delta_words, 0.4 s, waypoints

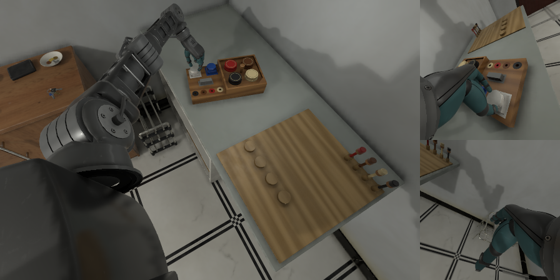R 342 572 -440, 0 100 0, 95 0 31, 96, tips 15 -12 123, 21 106 124, 4 106 125, -13 107 122. L -71 660 716, 0 100 0, -85 0 53, 22, tips 13 -20 124, 16 -69 125, 7 -44 69, -10 -42 62. Base. Head 72 64. Camera 1500, 0 90 44, 100 0 0

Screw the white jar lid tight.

R right 0t500500500i500500500m500500500r500500500 L down 1 close 22t492478498i508518495m500500500r500500499 B500500500 E499500
